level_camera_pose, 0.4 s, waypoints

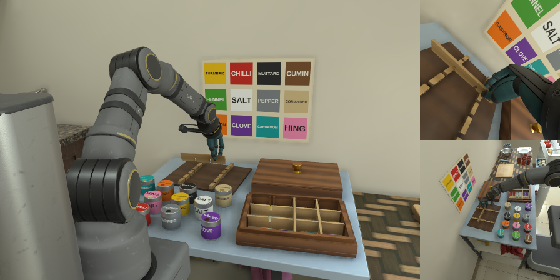R 7 397 1060, 2 100 5, 40 -5 91, 0, tips 13 32 104, 18 45 104, 4 45 102. Base. Camera 478, -1 30 95, 100 3 0
R502599515502600505540495591000t500500500i500500500m500500500 B500500500

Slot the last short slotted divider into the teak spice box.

R507589498501600503567497575000t501514494i498494497m500494497
